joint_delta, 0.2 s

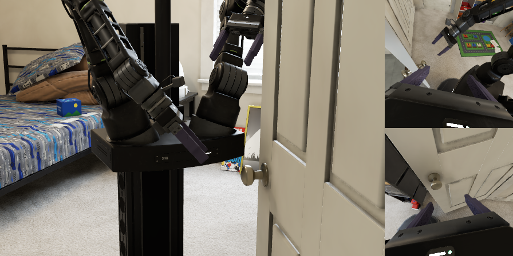R joints -2 2 -5 135 39 29 75, 449 -89 958, 34 58 -74, 90 -43 8, 92. L joints -11 -43 5 131 17 73 127, 264 90 1172, 24 -60 -76, -90 -43 5, 110. Torso joints 528. Camera 1578 -642 1311, -88 41 -22, 42 91 1

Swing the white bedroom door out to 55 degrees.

R459564521463414504597500 L500501499500500500499500
